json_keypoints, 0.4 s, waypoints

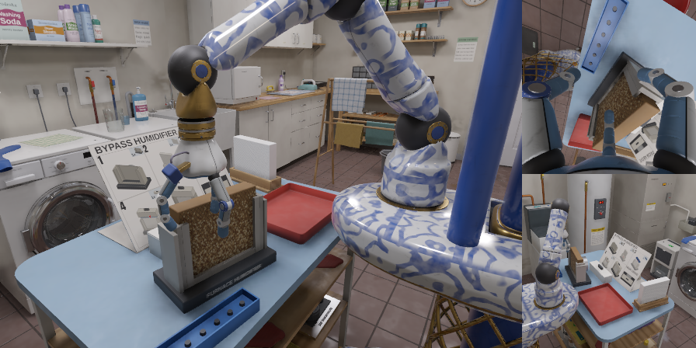R 322 433 1026, -1 2 -100, 99 -15 -1, 91, tips 0 -54 147, 46 27 147, -46 27 146. Base. Camera -58 785 1294, 55 -76 -34, -81 -58 -1
{"arm": {"points": [323.4, 431.4, 1145.7, 267.6, 441.6, 1026.3, 377.4, 425.0, 1025.1], "thumb": [0.0, -53.6, 146.7], "index": [46.2, 27.1, 146.7], "middle": [-46.1, 27.0, 146.5]}, "base": [0.0, 0.0, 0.000]}

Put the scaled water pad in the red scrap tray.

{"arm": {"points": [373.8, 364.4, 1215.9, 318.4, 375.0, 1096.2, 427.8, 353.4, 1095.6], "thumb": [0.0, -54.0, 146.4], "index": [45.8, 27.1, 146.3], "middle": [-45.8, 27.1, 146.9]}}
